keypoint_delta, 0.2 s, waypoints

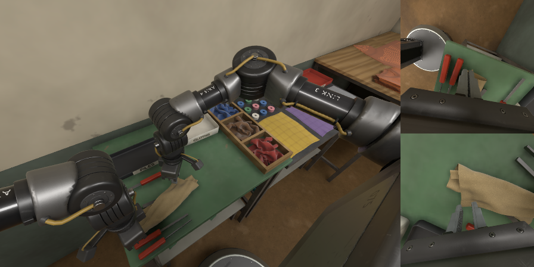R -62 583 320, 1 100 -1, -18 0 -98, 21. L -158 566 135, 1 100 0, -66 1 75, 2. Base. Camera 615, 3 74 67, 100 -5 0

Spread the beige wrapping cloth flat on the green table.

R498512501502500500497500501 L500500500497500503503500497 B500500500
